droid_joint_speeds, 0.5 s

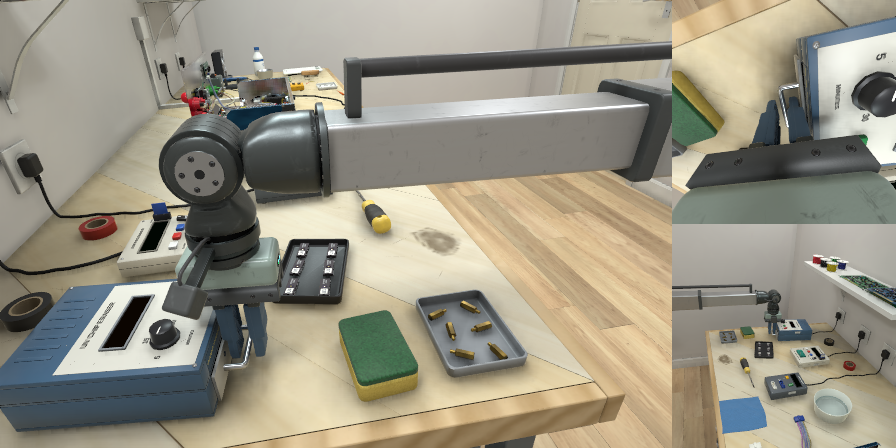R joints -43 92 258 261 0 -91 94, 798 694 30, 0 0 -100, 78 63 0, 16. Camera 498 894 365, 55 -68 -49, -80 -60 -7

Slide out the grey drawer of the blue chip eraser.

[0.00, 0.00, 0.000, 0.000, 0.00, 0.00, 0.00, 0.93]
